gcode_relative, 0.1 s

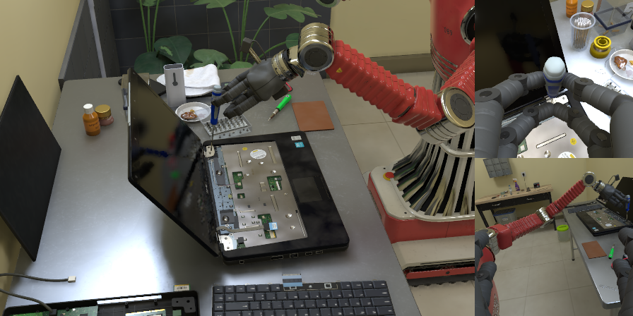R 393 -113 1068, 6 99 -12, 99 -8 -13, 126, tips 18 -74 147, 18 74 147, -18 74 147, -18 -74 147. L 802 440 904, 76 -22 -62, -35 -93 -11, 12, tips 18 14 145, 18 -15 146, -18 -5 145, -18 4 145. Camera 861 1524 1582, -6 -80 -60, -100 10 -3

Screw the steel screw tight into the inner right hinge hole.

T2 G91 G1 X-0.1 Y-1.8 Z0.5 A-1.1 B-0.3 C8.1 S0.0
